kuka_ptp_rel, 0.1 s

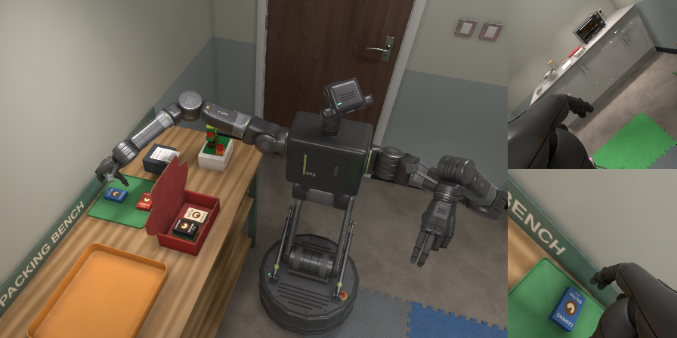R joints 12 106 -23 74 70 -74 70, 300 -807 142, -17 0 -99, 7 -100 -1, 90, tips 15 -6 124, 24 99 126, 7 99 125, -10 40 66, -21 39 60. L joints 108 67 -53 108 85 -93 31, 444 281 418, 21 -1 -98, -97 15 -21, 96, tips 15 12 123, 24 -106 124, 6 -106 125, -10 -40 66, -21 -39 60. Torso joints 254. Base. Camera 1175 45 1311, -68 -21 -70, -32 95 2

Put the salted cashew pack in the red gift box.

R: PTP_REL {A1 -3.48, A2 -1.00, A3 1.40, A4 -2.42, A5 0.65, A6 1.52, A7 -0.68}
R: GRIP(89.9)
L: PTP_REL {A1 -0.13, A2 0.10, A3 -0.02, A4 0.08, A5 -0.01, A6 0.12, A7 -0.01}
